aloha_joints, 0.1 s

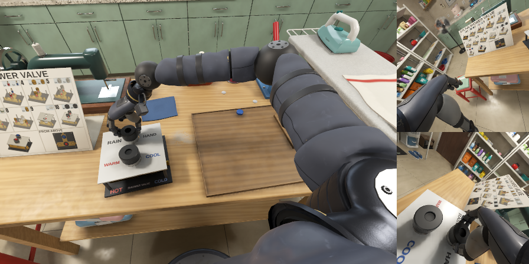R joints 88 32 -99 88 98 -43 -16, 574 -35 123, 1 1 -100, 39 92 1, 42, tips 16 18 124, 24 76 125, 7 75 125, -10 43 56, -22 42 51. L joints -38 63 87 133 86 -105 24, 289 466 314, 0 0 -100, -98 -18 0, 96, tips 15 12 123, 21 -106 124, 4 -106 125, -13 -107 122, -28 -104 102. Torso joints 642. Base. Head -30 50. Camera 114 -38 589, 56 -32 -77, -50 -87 0
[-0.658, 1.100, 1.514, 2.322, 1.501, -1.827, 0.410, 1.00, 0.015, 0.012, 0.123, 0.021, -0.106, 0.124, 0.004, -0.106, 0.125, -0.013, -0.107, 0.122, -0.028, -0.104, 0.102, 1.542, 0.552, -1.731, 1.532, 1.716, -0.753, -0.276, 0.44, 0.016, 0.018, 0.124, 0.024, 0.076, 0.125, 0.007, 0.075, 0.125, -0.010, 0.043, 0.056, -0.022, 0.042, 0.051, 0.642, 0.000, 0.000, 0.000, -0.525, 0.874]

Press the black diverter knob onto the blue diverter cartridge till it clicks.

[-0.660, 1.108, 1.508, 2.317, 1.498, -1.823, 0.414, 1.00, 0.015, 0.012, 0.123, 0.021, -0.106, 0.124, 0.004, -0.106, 0.125, -0.013, -0.107, 0.122, -0.028, -0.104, 0.102, 1.519, 0.544, -1.738, 1.511, 1.715, -0.748, -0.292, 0.28, 0.020, 0.058, 0.109, 0.022, 0.054, 0.120, 0.006, 0.056, 0.119, -0.010, 0.043, 0.055, -0.021, 0.041, 0.051, 0.641, 0.000, 0.000, 0.000, -0.524, 0.874]
